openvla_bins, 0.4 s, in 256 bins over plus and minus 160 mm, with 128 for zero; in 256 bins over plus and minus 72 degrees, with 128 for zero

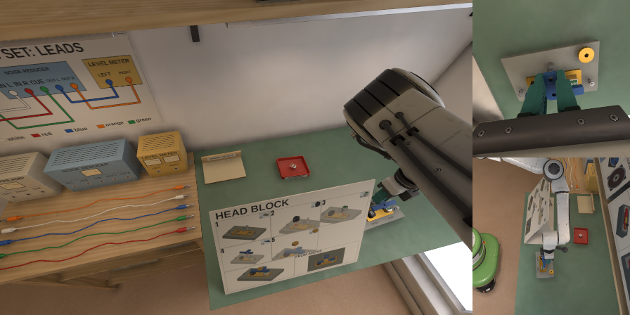R 494 139 650, 0 60 80, 96 -23 17, 19. Base. Camera 680, 0 -60 -80

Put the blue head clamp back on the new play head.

128 131 134 128 128 128 30 128 128 128
